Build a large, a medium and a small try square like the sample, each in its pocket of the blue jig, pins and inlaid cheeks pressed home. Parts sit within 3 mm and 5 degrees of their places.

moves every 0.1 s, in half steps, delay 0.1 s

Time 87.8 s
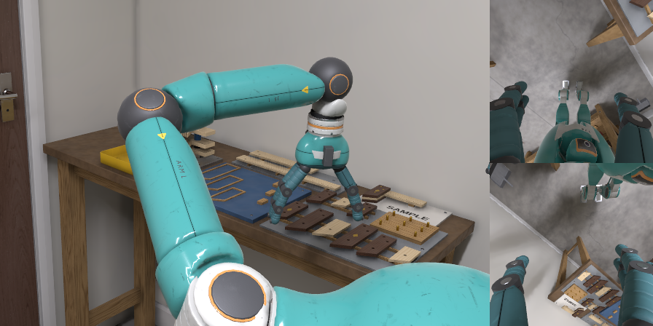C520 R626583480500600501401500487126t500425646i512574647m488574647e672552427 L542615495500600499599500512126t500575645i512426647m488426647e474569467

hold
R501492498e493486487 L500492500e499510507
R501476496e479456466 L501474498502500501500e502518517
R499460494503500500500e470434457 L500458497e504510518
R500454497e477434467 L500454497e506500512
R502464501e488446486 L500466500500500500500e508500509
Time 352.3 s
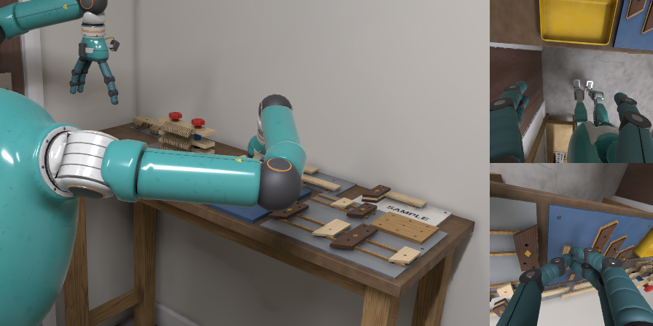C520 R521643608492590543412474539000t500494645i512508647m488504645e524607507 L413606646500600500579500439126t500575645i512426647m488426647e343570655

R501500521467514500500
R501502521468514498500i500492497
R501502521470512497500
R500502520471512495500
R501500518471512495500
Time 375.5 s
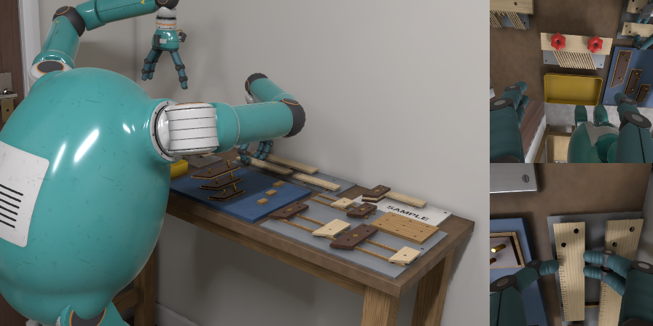C520 R520661694501600503562497578031t500475629i512524631m488524631e536608619 L453606697500600500579500439126t500575645i512426647m488426647e382570706

Rt500507497i500494498
R500498500m500494498
R500494500
R500480500t500509496i500493497m500493497
R500468497
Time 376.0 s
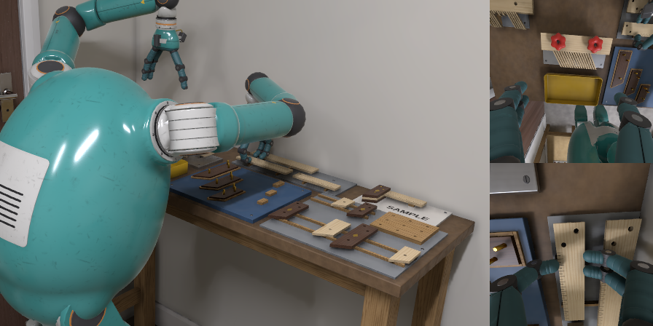C520 R520660694501600503562497578031t500475630i512523631m488523631e536607619 L453606697500600500579500439126t500575645i512426647m488426647e382570706

R496458479e518474486
R491456455
R488470430
R483488414
R481494407
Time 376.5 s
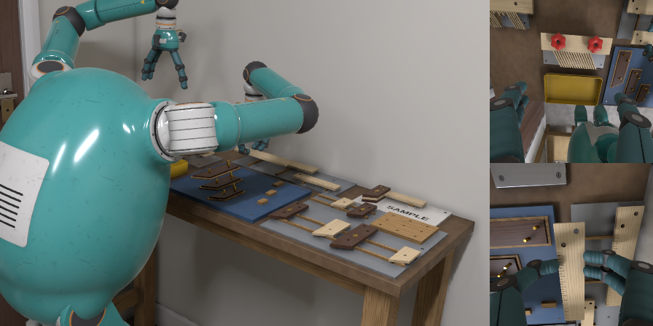C520 R517651682501600503562497578031t500475630i512523631m488523631e543603613 L452606697500600500579500439126t500575645i512426647m488426647e382570706

R479496406
R479498406
R481498410e532496442
R484504419
R486510436
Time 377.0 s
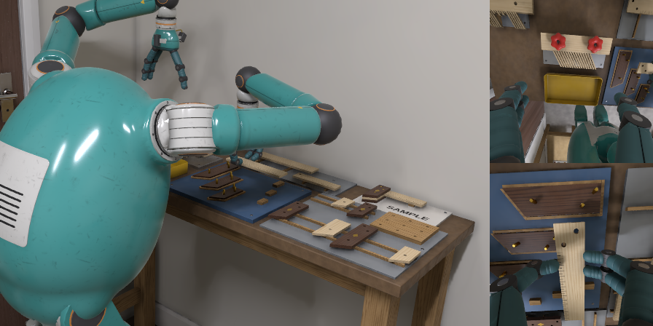C520 R512650654501600503562497578031t500475630i512523631m488523631e556604593 L452605697500600500579500439126t500575645i512426647m488426647e382569706

R491520463
R497524488
R500518497
hold
hold
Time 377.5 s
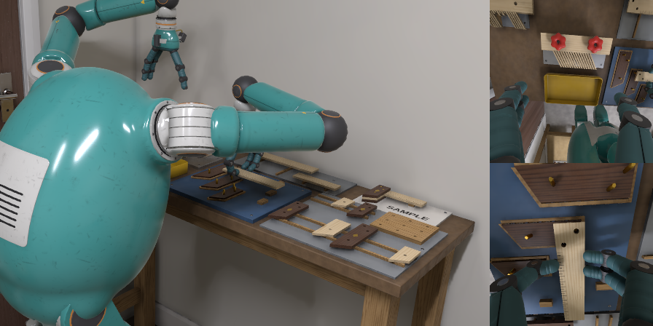C520 R511655649501600503562498578031t500475630i512523631m488523631e557606590 L453606697500600500579500439126t500575645i512426647m488426647e382569706

hold
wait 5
R499504502500500497500
R497506500501500496500
hold
R498502499
